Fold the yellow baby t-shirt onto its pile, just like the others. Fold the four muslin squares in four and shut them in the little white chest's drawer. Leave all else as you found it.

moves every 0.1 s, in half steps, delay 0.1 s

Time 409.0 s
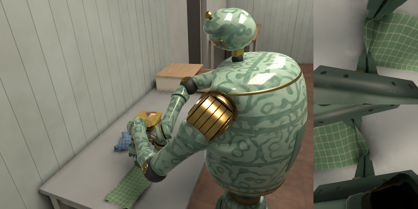C525 R482689476477597508543503590002e530607528 L461693482496599490457490410003e485642419

hold
L499506498
hold
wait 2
R499490498502500499500 L499490496505500495500
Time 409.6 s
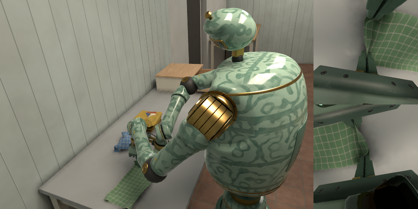C525 R482689476477597508543503590002e530607528 L461693482496599490457490411003e485642419

R498478494503500497500 L498474492511500489500
R495468491503500495500 L495460489511500489500
R495460489 L494452487508500492500
R494456487501500498500 L494450487502500493500
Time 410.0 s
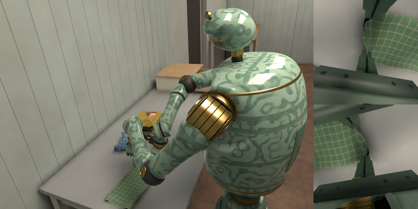C525 R481683474479597509543501590002e528603527 L460685481503600497456499410003e482642415

R494456485499500498500e487466491 L492452488
R494458485 L492458488499500496500e471478491
R494464487499500498500 L495466489499500496500e465472487
R498480492 L498480492
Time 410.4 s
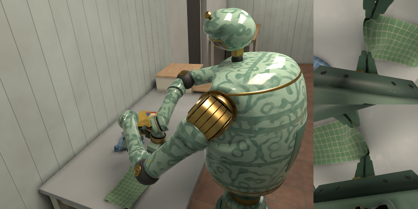C525 R479674471481598509543500590002e526597525 L458676478506600497456500410003e477637413

L499492496
hold
hold
hold
R498482494500498500500 L498482494e479482491
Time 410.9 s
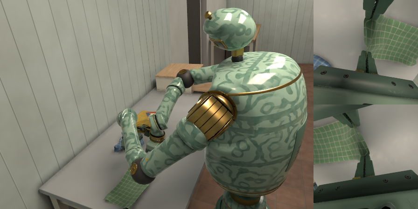C525 R479674471481598509543500590002e526596525 L458676478507600497456500410003e476636412

R496464486 L497462490499498498500e462464483
R493454483499496498500 L496450486499496498500e458456482
R494450485 L496446485e457452480
R495444489499496498500 L494440487499496498500e454444482
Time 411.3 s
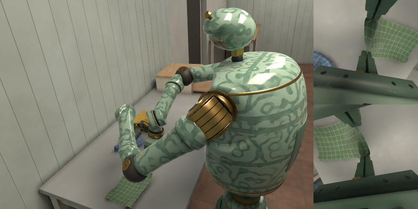C525 R478665468481598508541501591002e524591524 L457667475507600497458500409003e467628408

R497440490499496498500 L495436489
R496436493499494498500 L498432492499494498500
R497430497501494498500 L499426496499492498500
R501426504502492499500 L502422499498490499500
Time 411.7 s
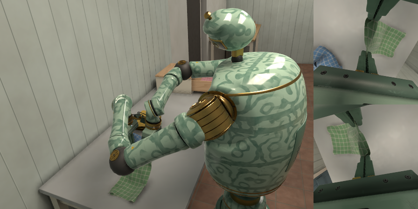C525 R477649467482598507537500593002e524582524 L456650474508600497463500407003e459616406

R503422510500488500500 L502420501499490498500
R504422515500488500500 L504420505499488498500
R505420517500488500500 L504420507499488498500e477422506
R506420521500488500500 L504420507500488500500
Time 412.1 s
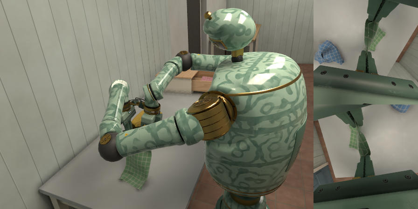C525 R478635470481598506530500595002e526572528 L456636475508600497470500405003e454601407

R506418523499486498500 L505420509500486500500
R507420525502486499500 L505422511500486500500
R507422527502486499500 L504422515499486498500
R508426531500486500500e522470527 L505426519500486500500e499422519
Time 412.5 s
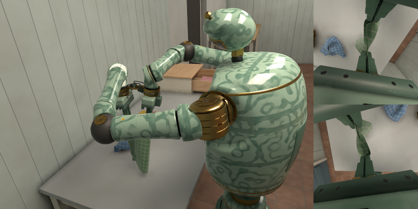C525 R479618475481598504520500598002e530562533 L457619478509600498480500402003e452586410

R509428535500486500500 L508428523500486500500
R508434537502486499500 L509432527500486500500
R508438537502486499500 L510436528500486500500
R509442539500488500500 L508442531500488500500
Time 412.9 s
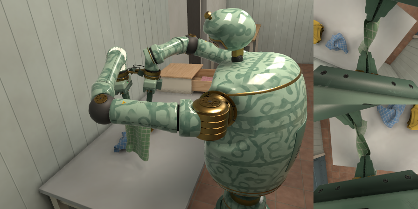C525 R481604482481598502510500600002e535556539 L458605483509600499490500401003e453571415

R509446539500490500500 L508448531500488500500
R508452537500490500500 L510450530500488500500
R507456535500490500500 L510454528500490500500
R509460533502490499500 L509460527500492500500
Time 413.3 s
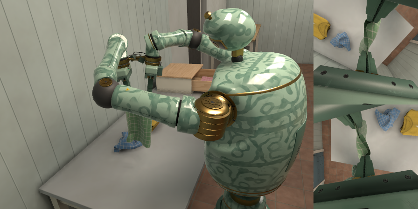C525 R483593490481598500502501600002e541552544 L460594490509600499498500400003e457562421

R508466529502492499500 L509466525501492502500
R505480517 L504480514
R502492506 L501492504
hold
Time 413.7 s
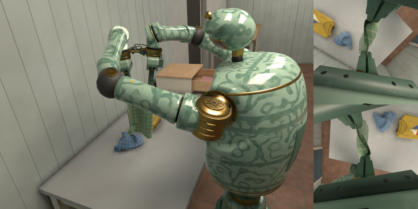C525 R484589495481598500499500600002e544550545 L461590493508600500501500400003e459558425

hold
hold
hold
L502500499
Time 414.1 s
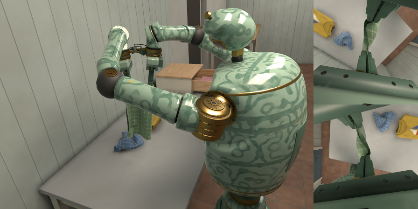C525 R484589494481598500499500600002e543550545 L461590493508600500501500400003e459558425

L502500499
hold
hold
hold
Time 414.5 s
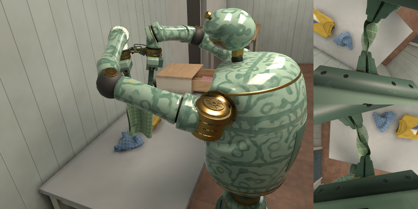C525 R484589494481598500499500600002e543550545 L461590493508600500501500400003e459558425

hold
hold
hold
hold
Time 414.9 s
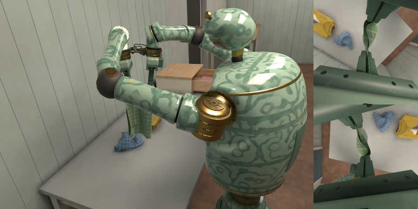C525 R484589494481598500499500600002e543550545 L461590493508600500501500400003e459558425

hold
hold
hold
hold
